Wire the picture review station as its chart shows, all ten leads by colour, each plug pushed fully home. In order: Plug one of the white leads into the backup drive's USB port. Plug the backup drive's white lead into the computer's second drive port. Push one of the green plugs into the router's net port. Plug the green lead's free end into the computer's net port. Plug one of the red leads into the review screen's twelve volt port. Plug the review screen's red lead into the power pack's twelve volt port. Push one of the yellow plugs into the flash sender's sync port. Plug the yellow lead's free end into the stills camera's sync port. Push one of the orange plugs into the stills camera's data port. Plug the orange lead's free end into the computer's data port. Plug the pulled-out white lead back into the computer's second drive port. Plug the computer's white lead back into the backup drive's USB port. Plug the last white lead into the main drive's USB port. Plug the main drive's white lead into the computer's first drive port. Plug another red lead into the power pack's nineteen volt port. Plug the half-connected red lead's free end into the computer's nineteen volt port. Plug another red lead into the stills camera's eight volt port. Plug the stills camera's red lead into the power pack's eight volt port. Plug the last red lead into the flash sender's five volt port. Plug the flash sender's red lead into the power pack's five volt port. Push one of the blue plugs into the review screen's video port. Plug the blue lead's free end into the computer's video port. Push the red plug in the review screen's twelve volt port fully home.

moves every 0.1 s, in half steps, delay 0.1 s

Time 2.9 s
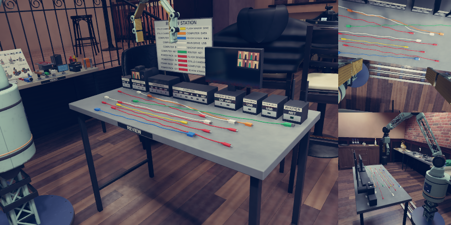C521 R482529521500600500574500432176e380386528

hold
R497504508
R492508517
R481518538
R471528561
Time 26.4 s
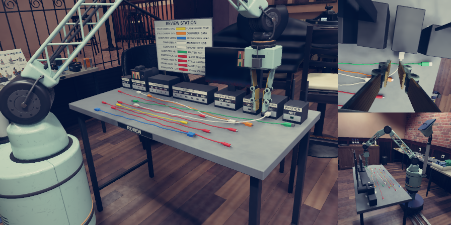C521 R580599512501600501575500434024e489438484

R384500553498468503500
R390500563498464503500
R390500566500462504500
R390500566500460504500
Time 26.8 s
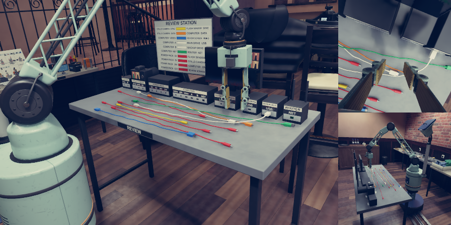C521 R555599524502600500589498455056e475429492

R390500566500460504500
R389500568501462506500
R389502565501462506500
R390502566501462506500
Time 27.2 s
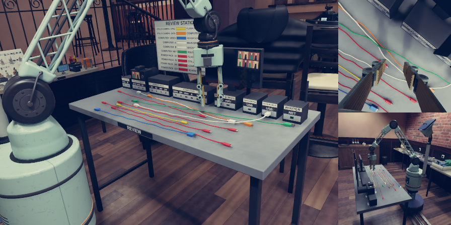C521 R531599538502600499598498482056e462424500

R389502565501462506500
R390500566501460506500
R389500565501460506500
R390502566501462506500
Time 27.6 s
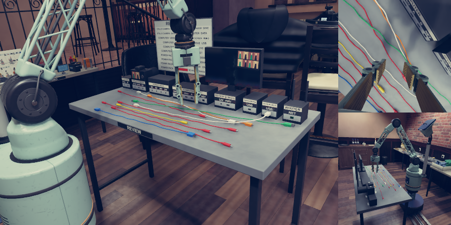C521 R507599552502600499599498512056e449420508

R389502568501462506500
R389500568501462506500
R390500566501462506500
R390502566502462504500
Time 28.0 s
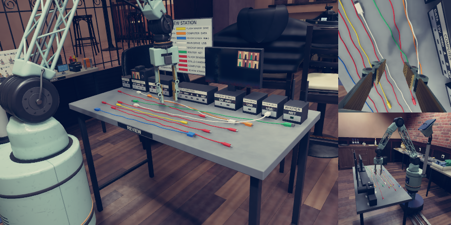C521 R483599566502600499592499539056e436418516

R390502566502460504500
R394500564503462507500
R403500557503466507500
R417502550501472506500
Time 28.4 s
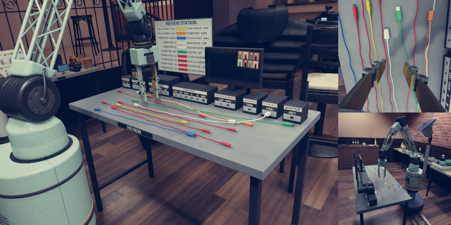C521 R460599579502600499577499564056e423417523

R434502541501478506500
R453502530501484506500
R471500520504488505500
R485500512
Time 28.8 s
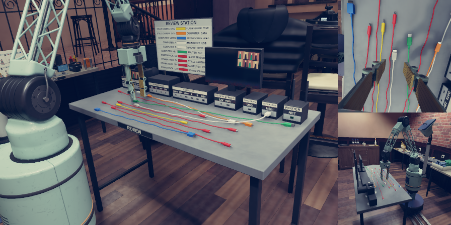C521 R447599587502600499566500575056e417417527

R494500506502498504500
hold
hold
hold
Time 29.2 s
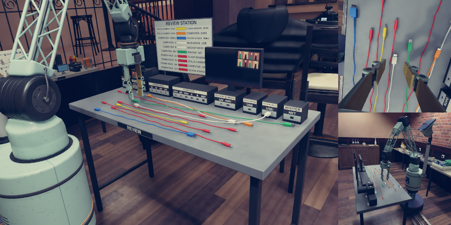C521 R446599588500600500565500576056e418417527

R500514500500500500471
R500528500
R500542500499502502500
R500544500
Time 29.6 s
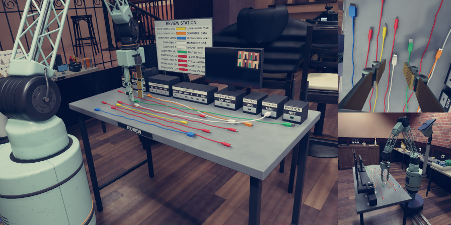C521 R446604588500600500565500576049e420420531

R500536500
R500524500
R500510500
hold
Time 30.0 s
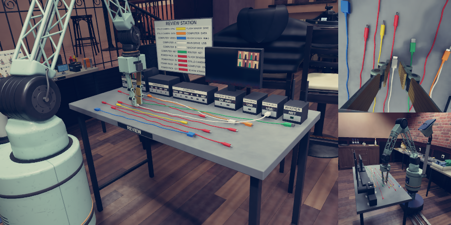C521 R446611588499600499566501575027e422423535

hold
R500500500501500498473
hold
hold
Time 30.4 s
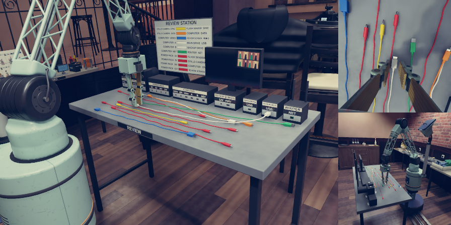C521 R446611588500600500566500575022e421423535

hold
hold
hold
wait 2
R500488500
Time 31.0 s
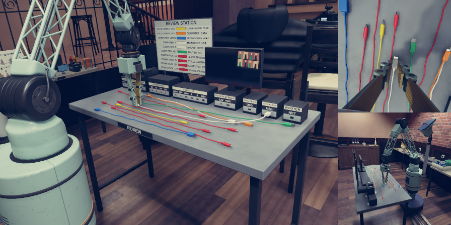C521 R446611588500600500566500575016e421423535

R503470499500502500500
R515448495500512500500
R534438491499524502500
R562458484499544502500
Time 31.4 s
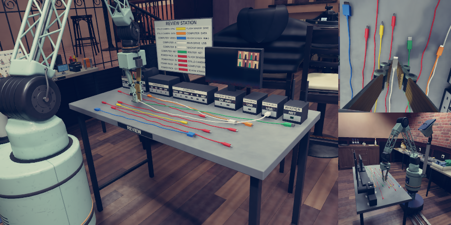C521 R449601587500600501572499569016e420418527

R587486481499564502500
R599502477497572501500
R600502475498572499500
R598502476498572496500
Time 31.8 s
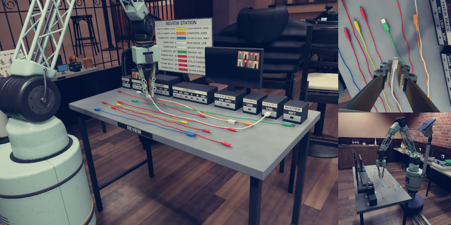C521 R469599582497600500597502525016e432420523

R598502476499572494500
R596504475499572494500
R598504476498570496500
R599504477498570496500
